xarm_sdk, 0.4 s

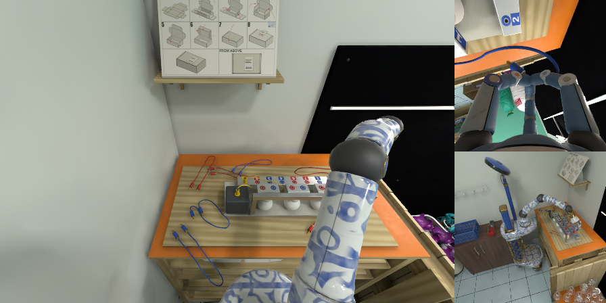R 598 -444 1085, 36 -39 -85, 73 -45 52, 0, tips 0 -5 134, 6 4 135, -7 4 135. Base. Head 0 40. Camera 25 151 1606, 76 0 -64, 0 -100 0
arm.set_servo_cartesian([598.4, -444.2, 1084.6, 148.5, 6.8, 54.0])
arm.set_gripper_position(0)
arm.move_thumb(0.0, -5.2, 134.3)
arm.move_index(6.5, 3.7, 135.5)
arm.move_middle(-7.2, 3.6, 135.3)
base.move(0.0, 0.0, 0.0)
head.move(0.1, 40.1)

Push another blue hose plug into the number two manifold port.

arm.set_servo_cartesian([625.0, -429.2, 1009.9, 151.7, 0.2, 45.1])
arm.move_thumb(0.0, 4.1, 127.5)
arm.move_index(-7.0, -3.7, 124.8)
arm.move_middle(6.1, -3.8, 124.6)
